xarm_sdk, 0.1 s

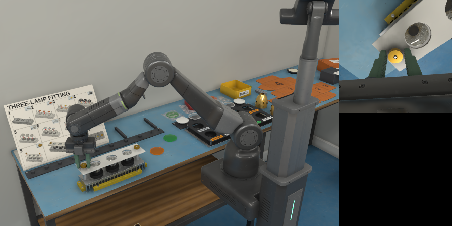R 403 548 106, 0 0 -100, -57 -82 0, 31. Base. Camera -808 946 975, 74 -50 -46, -56 -83 -1
arm.set_servo_cartesian([402.9, 548.2, 106.3, 179.9, 0.1, -34.6])
arm.set_gripper_position(243)
base.move(0.0, 0.0, 0.0)

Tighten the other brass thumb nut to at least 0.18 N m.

arm.set_servo_cartesian([403.0, 548.2, 106.6, 179.8, 0.1, -24.4])
arm.set_gripper_position(150)
base.move(-0.1, -0.1, 0.0)
